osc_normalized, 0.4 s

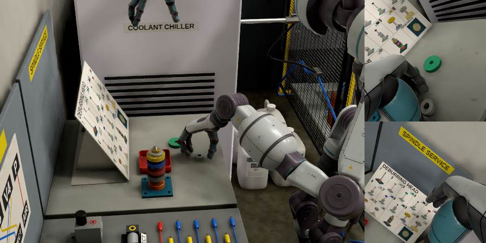R 651 -240 455, 0 0 -100, 100 0 0, 119, tips 21 -14 152, 30 130 154, 6 130 155. L 544 -31 29, 1 0 -100, -80 60 -1, 56, tips 21 -20 153, 30 -96 155, 5 -96 155. Camera 960 1407 1033, -21 -84 -51, -97 24 0

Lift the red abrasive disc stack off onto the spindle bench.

[0.000, 0.000, 0.000, 0.000, 0.000, 0.000, -1.00, 0.000, 0.000, 0.000, 0.000, 0.000, 0.000, 0.000, 0.000, 0.000, 0.132, 0.094, 0.357, 0.000, 0.011, 0.028, -0.31, 0.001, 0.040, 0.000, 0.000, -0.044, 0.000, 0.000, -0.047, 0.000]
